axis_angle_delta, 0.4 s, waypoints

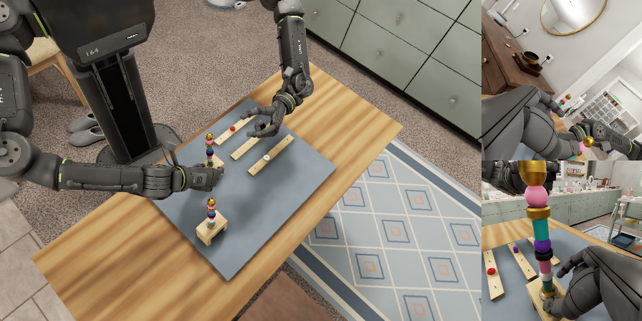R 514 48 89, -42 50 -76, 75 66 1, 22, tips 15 14 105, 16 62 105, 5 37 60, -8 34 52, -18 33 47. L 533 149 236, -36 -93 0, -93 36 0, 25, tips 13 -13 104, 13 -65 105, 5 -36 62, -8 -34 55, -18 -33 50. Base. Camera 873 -192 892, -36 35 -87, 61 79 7

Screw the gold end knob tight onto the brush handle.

right position: 0.3 -6.9 3.3; rotation: 0.74 0.44 0.52 0.1; gripper: 2.5; thumb: -0.2 -0.2 0.0; index: -0.3 0.3 0.0; middle: 0.0 0.0 0.2; ring: 0.0 0.0 0.3; little: 0.0 0.0 0.2
left position: 0.2 1.2 0.2; rotation: -0.02 0.03 1.00 3.1; gripper: 2.6; thumb: 0.0 0.0 0.0; middle: 0.0 0.0 0.0; little: 0.0 0.0 0.0
base: 0.0 0.0 0.0
